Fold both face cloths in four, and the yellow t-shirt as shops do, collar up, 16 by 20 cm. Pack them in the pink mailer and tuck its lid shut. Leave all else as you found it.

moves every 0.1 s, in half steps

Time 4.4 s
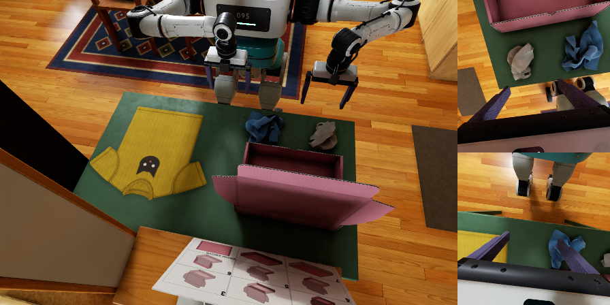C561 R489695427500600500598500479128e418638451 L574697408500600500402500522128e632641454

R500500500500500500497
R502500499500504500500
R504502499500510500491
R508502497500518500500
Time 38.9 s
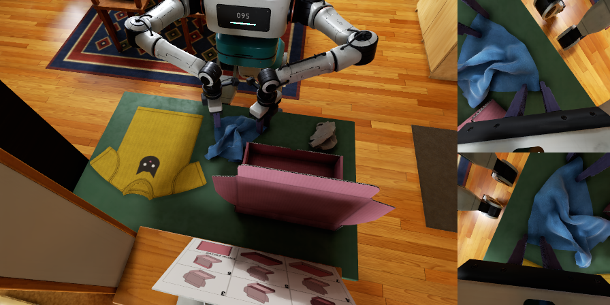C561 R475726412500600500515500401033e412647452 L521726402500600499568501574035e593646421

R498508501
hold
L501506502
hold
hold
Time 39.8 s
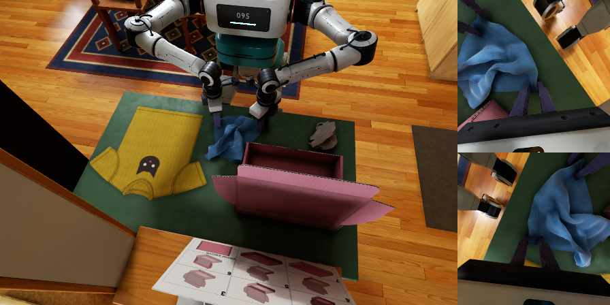C561 R475726412500600499515499401023e412647452 L521726401500600499568501574023e593646421

hold
hold
hold
R500508500502500499495 L504506502502500499494
hold
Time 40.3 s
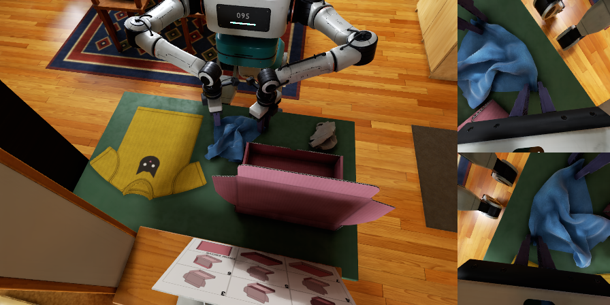C561 R475726412500600500515500401017e412647452 L521726402500600499568501574023e593646421

R498506501501500502497 L501508502
hold
R500508500
hold
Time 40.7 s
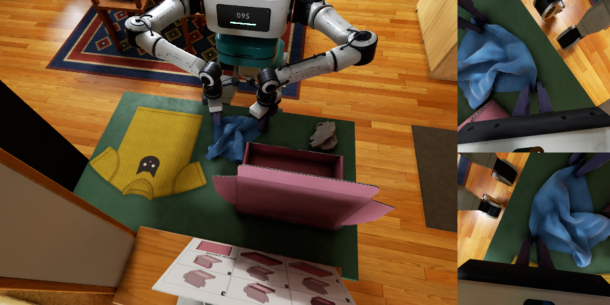C561 R475726412500600500515500401015e412647451 L521726402500600499568501574017e593646421

R500508500502500499496 L501508502502500499494
hold
R498508501
hold
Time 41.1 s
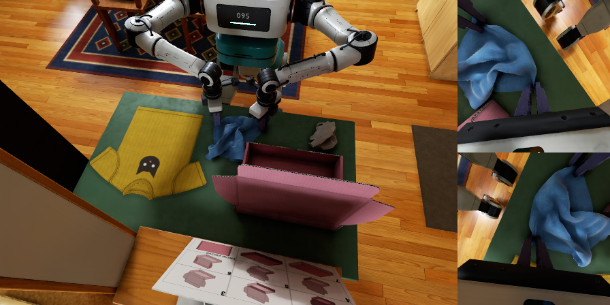C561 R475726412500600500515500401011e412647452 L521726402500600499568501574011e593646421

R498508501500500500497 L501508502502500499497
R498508501500500500497 L501508502502500499497
R498508501501500502497 L503508500502500499497
hold
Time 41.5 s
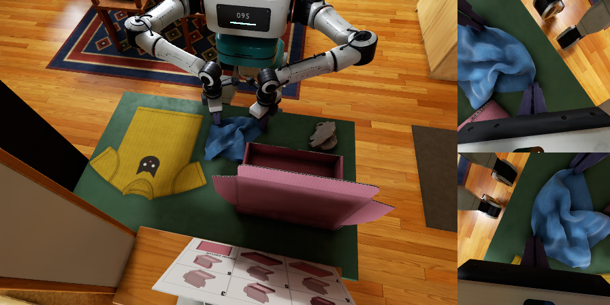C561 R475726412500600500515500401003e412647452 L521726402500600499568501574003e593646421

hold
hold
L501506502
hold
hold
L500508500
hold
hold
hold
hold
L501506502
hold
R498510501
hold
R498508501 L500508500
hold
hold
hold
L501506502
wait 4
L500508500
hold
hold
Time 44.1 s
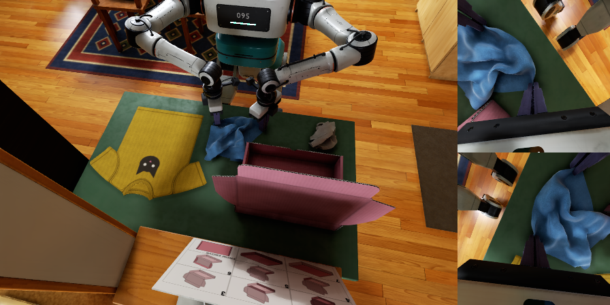C561 R475726412500600500515500401003e412647452 L521726402500600499568500574003e593646421

R500510500 L503506500
hold
R498508501
L500508500
hold
hold
hold
L500506500
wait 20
R500498500502504499500 L504496499501494502500
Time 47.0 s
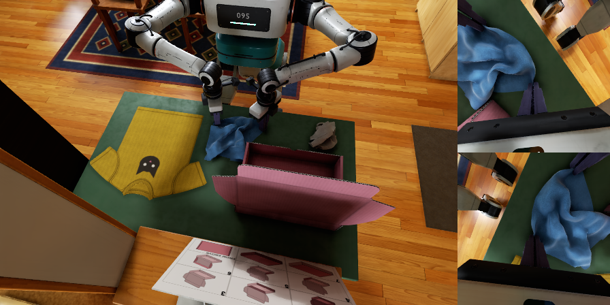C561 R475726412500600500515500401003e412647452 L521726402500600500567500574003e593646421

R500482500502508499500 L506480498501488502500
R502458496500516500500 L511458494500480500500
R503438495500520500500 L512440493500474500500
R505434493500522500500 L515434490500472500500
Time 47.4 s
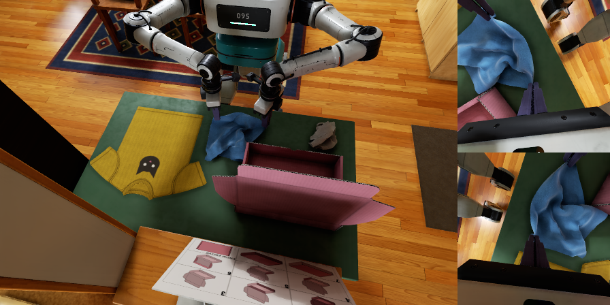C561 R475716411500600500503500400003e412643452 L524716400499600500554501584003e595643422

R507434492500520500500 L517434489502472499500e510466513
R511434491500516500500 L518436488502476499500
R511436488500512500500 L520436487500480500500
R513438487501510502500 L522436485500484500500
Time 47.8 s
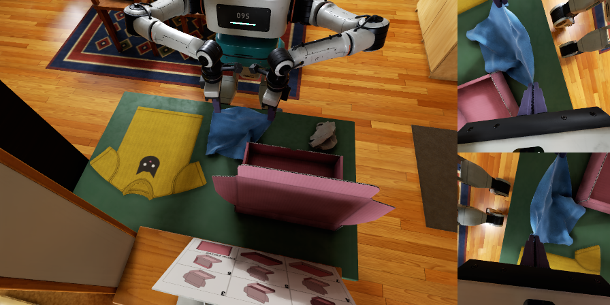C561 R477702409500600500491500400003e415636453 L528702398499600500539500592003e598637425

R516436485500510500500 L520436484500484500500
R516436482500510500500 L521438481502484499500
R515438480500510500500 L519438479500484500500e499470511
R515440478500510500500 L518440478500486500500
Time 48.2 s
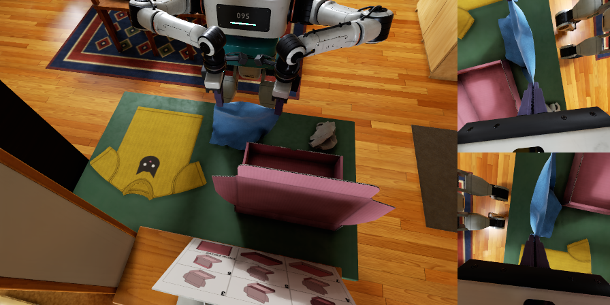C561 R481688405501600500484500401003e422630452 L533688393499600500528500596003e599632427

R514442476500508500500 L517442476499488498500
R512444470500504500500 L515444470
R510446467500504500500 L511444466500496500500
R508450465 L507450464500496500500
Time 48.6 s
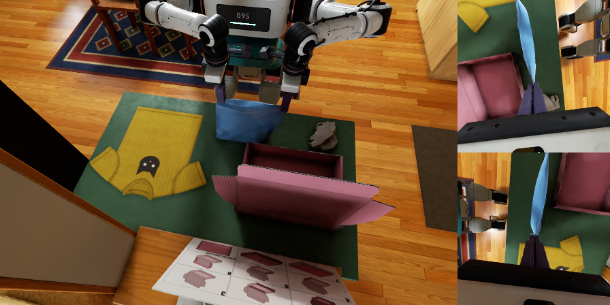C561 R483675398501600501480501402003e431626451 L535675387499600500523500597003e596627428

R508456465498502501500 L507456467
R504468473498502501500 L504468473499498498500
R502480483 L504482482
R501492492 L501492492
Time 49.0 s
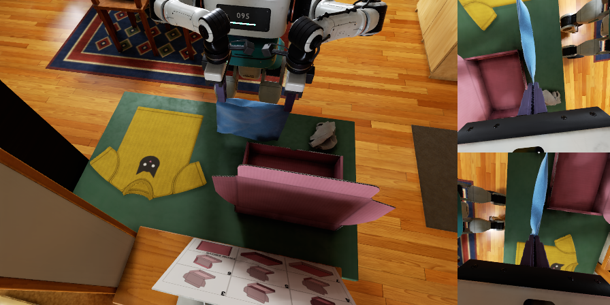C561 R484669393501600501479501402003e440624450 L536669382500600500521500598003e592625427

hold
hold
hold
hold
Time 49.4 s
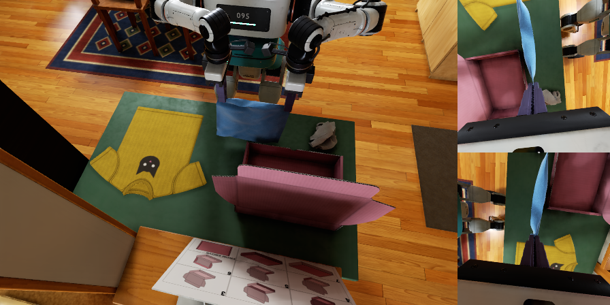C561 R484669393500600500479500402003e440624450 L536669382500600500521500598003e591625427

hold
hold
hold
hold
